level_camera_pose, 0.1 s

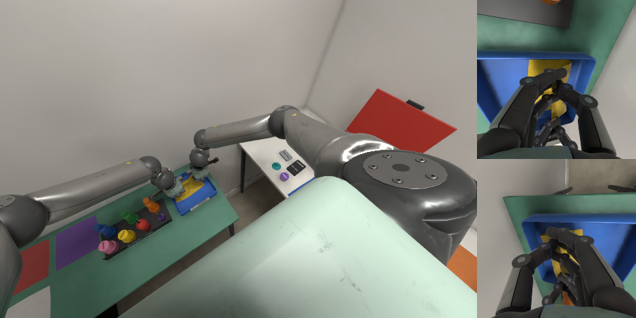R -200 751 426, -23 95 19, 55 29 -78, 0, tips 0 -6 145, 23 -6 143, 0 8 149, -23 -6 144. L -295 755 352, -13 96 27, -58 -29 76, 0, tips 0 3 145, 23 7 144, 0 -11 149, -23 3 144. Base. Camera 807, 0 82 57, 100 0 0
R450688357477595519555529422000t500500500i500500500m500500500r500500500 L426689338487596527442471576000t500500500i500500500m500500500r500500500 B500500500

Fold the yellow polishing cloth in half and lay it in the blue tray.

R451690355477595520555530422000t500512494m500485494 L427690337487596526442471576000t500488494m500515494r500500499
